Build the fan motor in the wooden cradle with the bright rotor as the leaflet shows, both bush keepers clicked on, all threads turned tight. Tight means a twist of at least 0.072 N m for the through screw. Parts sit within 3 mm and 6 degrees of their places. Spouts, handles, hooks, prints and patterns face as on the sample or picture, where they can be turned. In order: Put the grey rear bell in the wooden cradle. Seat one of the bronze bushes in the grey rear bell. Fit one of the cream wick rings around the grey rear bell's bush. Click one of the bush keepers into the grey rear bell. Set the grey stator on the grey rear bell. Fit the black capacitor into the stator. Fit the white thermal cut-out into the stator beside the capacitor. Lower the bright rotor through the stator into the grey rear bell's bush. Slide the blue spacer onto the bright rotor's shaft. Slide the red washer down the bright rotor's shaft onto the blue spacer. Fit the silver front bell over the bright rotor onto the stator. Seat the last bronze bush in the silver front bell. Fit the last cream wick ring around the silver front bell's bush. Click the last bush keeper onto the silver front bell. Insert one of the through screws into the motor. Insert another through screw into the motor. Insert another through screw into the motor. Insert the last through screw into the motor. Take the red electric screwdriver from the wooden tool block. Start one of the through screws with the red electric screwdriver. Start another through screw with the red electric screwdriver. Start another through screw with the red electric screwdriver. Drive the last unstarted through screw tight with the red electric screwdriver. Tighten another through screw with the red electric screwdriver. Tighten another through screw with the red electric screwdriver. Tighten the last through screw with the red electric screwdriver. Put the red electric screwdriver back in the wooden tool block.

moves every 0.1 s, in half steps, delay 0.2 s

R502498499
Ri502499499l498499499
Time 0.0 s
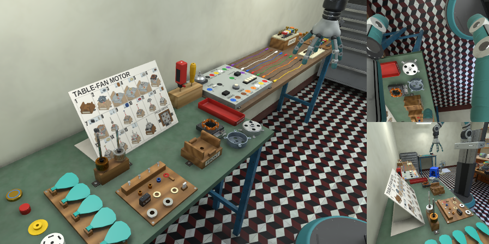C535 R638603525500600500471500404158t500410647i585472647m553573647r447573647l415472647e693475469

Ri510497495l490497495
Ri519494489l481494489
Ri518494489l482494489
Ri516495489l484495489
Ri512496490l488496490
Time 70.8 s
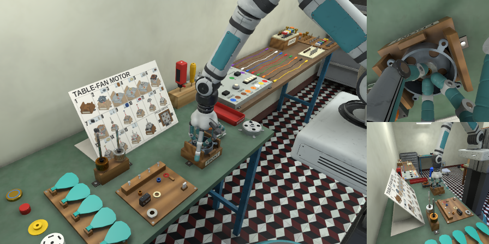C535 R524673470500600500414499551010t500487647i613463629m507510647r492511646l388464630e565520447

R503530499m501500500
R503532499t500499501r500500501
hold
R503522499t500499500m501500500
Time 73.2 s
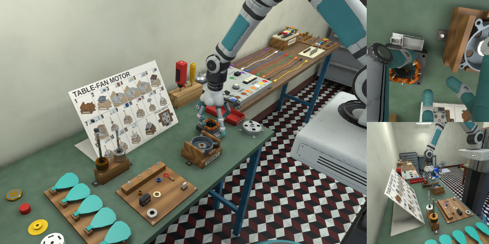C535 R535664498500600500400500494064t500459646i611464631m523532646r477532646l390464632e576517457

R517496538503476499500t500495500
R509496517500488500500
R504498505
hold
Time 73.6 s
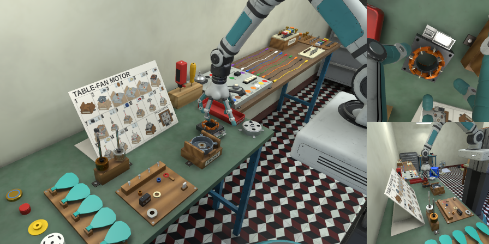C535 R539663509500600500404500471085t500450646i611464631m530541646r470540646l390464632e580519463

hold
hold
R492520502502504501500
R484542504502508501500
R485556505500508500500
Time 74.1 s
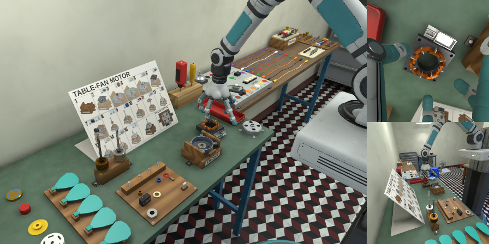C535 R539663509500600500404500471086t500449646i611464631m530541646r470541646l390464632e580519463

R490554506500506500500
R496542502
R500526500
R503512499
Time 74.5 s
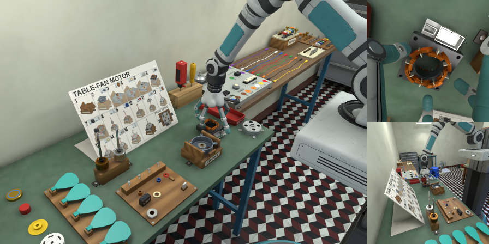C535 R536675510500600500403500476086t500449646i611464631m530541646r470541646l390464632e575527467

hold
hold
hold
Rt500503500m498498500r502498500l497499497
Rt500505500m497497500r503496500
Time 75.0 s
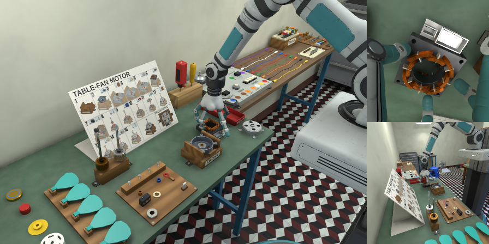C535 R536678510500600500403500476086t500449646i611464631m530541646r470541646l390464632e574530468

hold
Rt500505500m498496500r503496500
Rt500505500m498497500r503496500
Rt500502500m498497500
Rt500499500m498497500r503496500
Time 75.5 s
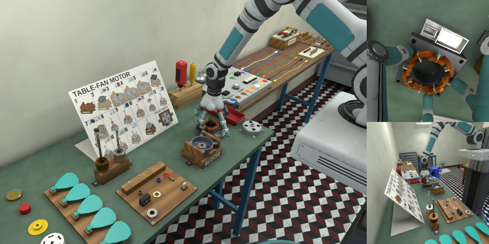C535 R536678510500600500403500476076t500454647i611464631m527538646r473537646l390464631e574530468

Rt500501500m500501501r500500501
Rt500512497i500500499m495494499r505493498l499499499
Rt500523492i497501502m490486495r510486494l502500502
Rt500530488i494502505m485480492r515480491l505501504
Rt500528489i494502505l507502506
Rt500528489i496501503m486480492r515480492l506502505
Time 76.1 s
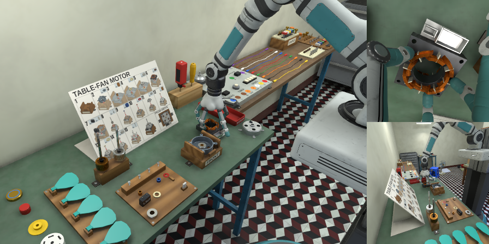C535 R536678510500600500403500476071t500456646i609465633m526536646r475535646l390464632e574530468

Ri498501502r515480491l506502505
hold
hold
Ri499500500l502501501
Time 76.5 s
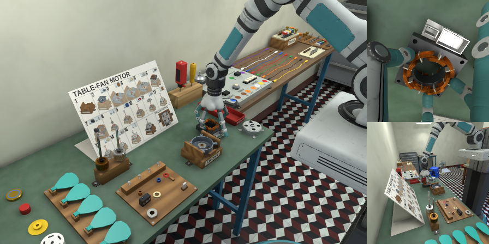C535 R536678510500600500403500476070t500458646i600467640m526536646r475534646l397466637e574530468

hold
R501496498i498501501
Ri495502503l504501502
Ri494502503l505502503
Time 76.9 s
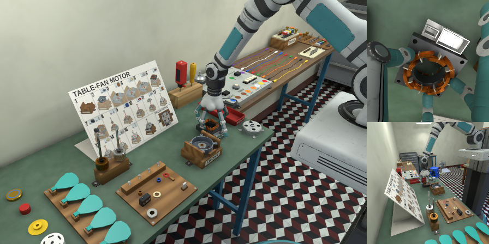C535 R536678510500600500403500476070t500458646i599468640m526536646r475534646l401468640e574530468

Rl506502503
Ri496501502l505502503
R500492500i496501502r516480491l504501502
R500474500t500527489i496501502l504501502
R501450498
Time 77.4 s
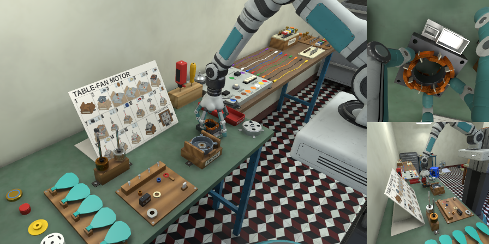C535 R536678510500600500403500476070t500458646i593470643m526536646r475534646l406470643e574530468

R498428485
R493412465
R486414445500498500500
R483426431500496500500
